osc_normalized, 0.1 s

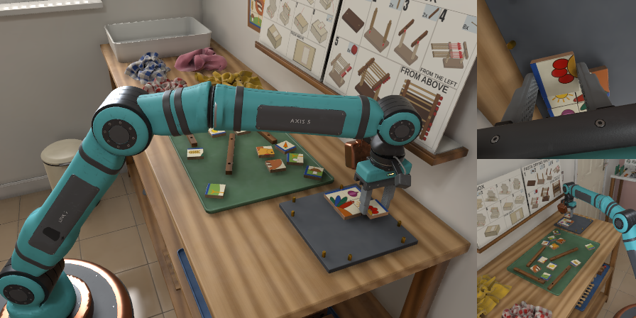R 753 -571 52, 0 0 -100, -95 32 0, 48. Camera 69 -945 646, 51 67 -55, 80 -61 0

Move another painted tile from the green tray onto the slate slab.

[0.002, -0.003, -0.003, 0.000, 0.000, 0.000, 0.17]
